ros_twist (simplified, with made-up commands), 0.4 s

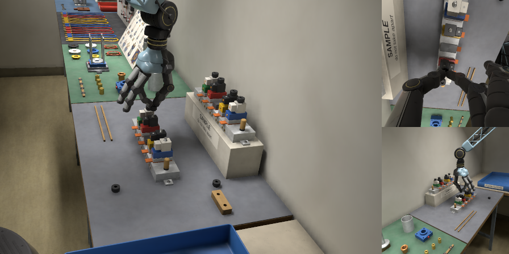R 628 -298 158, -2 0 -100, -96 29 2, 0, tips 0 -11 175, 30 97 176, 0 12 178, -30 99 175. Camera -73 -1199 681, 62 63 -47, 74 -66 9

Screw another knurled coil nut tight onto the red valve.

twist: {linear: {x: 0.002, y: 0.002, z: -0.008}, angular: {x: 0.00, y: 0.00, z: 0.01}}
gripper: {position: 0.000}
thumb: {thumb_x: 0.000, thumb_y: 0.000, thumb_z: 0.000}
index: {index_x: 0.000, index_y: 0.000, index_z: 0.000}
middle: {middle_x: 0.000, middle_y: 0.000, middle_z: 0.000}
ring: {ring_x: 0.000, ring_y: 0.000, ring_z: 0.000}
